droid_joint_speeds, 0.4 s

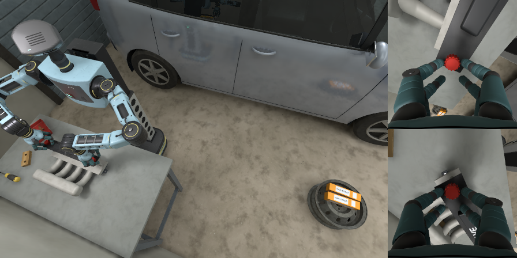R joints 79 52 -85 123 -97 91 99, 385 -155 975, 0 0 -100, -88 47 0, 31, tips 18 -23 131, 19 24 131, -19 22 131, -19 -22 131. L joints 83 57 -89 127 -97 88 -85, 375 175 974, 0 0 -100, -91 -42 0, 29, tips 19 23 131, 19 -23 131, -19 -21 130, -19 21 130. Torso joints 742. Base. Camera 501 870 1950, -42 -21 -88, -33 94 -6

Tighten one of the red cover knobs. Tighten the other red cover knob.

[0.05, 0.08, -0.07, 0.17, 0.01, -0.03, -2.11, 0.72, 0.000, 0.000, 0.000, 0.000, 0.000, 0.000, 0.000, 0.000, 0.000, 0.000, 0.000, 0.000, -0.05, -0.09, 0.04, 0.05, -0.04, 0.03, 2.32, 0.74, 0.000, 0.000, 0.000, 0.000, 0.000, 0.000, 0.000, 0.000, 0.000, 0.000, 0.000, 0.000, 0.001, 0.000, 0.000, 0.000]
